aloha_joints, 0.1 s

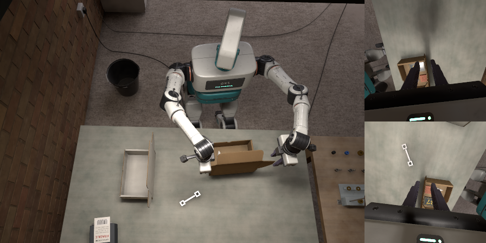R joints 125 14 -113 42 -54 104 -62, 574 -172 234, 2 7 -100, -100 2 -2, 35. L joints 119 13 -96 38 -70 110 -63, 579 169 234, 2 -7 -100, 100 -2 2, 35. Torso joints 204. Base. Camera 873 -311 1518, -38 5 -92, 10 99 1
[2.072, 0.231, -1.677, 0.665, -1.215, 1.912, -1.101, 0.27, 2.180, 0.243, -1.974, 0.729, -0.950, 1.812, -1.091, 0.28, 0.204, 0.000, 0.000, 0.000]

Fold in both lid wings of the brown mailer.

[2.050, 0.299, -1.670, 0.805, -1.215, 1.853, -1.036, 0.17, 2.180, 0.299, -1.974, 0.858, -0.960, 1.737, -1.024, 0.17, 0.204, 0.000, 0.000, 0.000]
